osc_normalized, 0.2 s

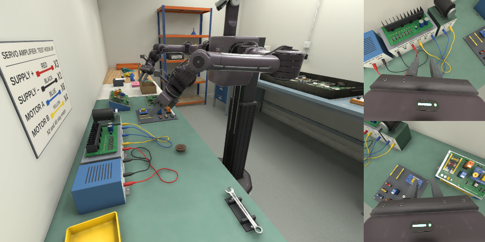R 553 -322 226, 55 39 -74, 58 -82 0, 32. L 560 311 223, 55 -36 -75, -55 -83 0, 28. Base. Camera 647 1001 505, -27 -87 -43, -96 29 0

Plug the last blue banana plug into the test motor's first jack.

[0.000, 0.000, 0.000, 0.000, 0.000, 0.000, 0.41, -0.031, 0.061, 0.031, -0.015, -0.027, -0.034, 0.49, 0.000, 0.000, 0.000]
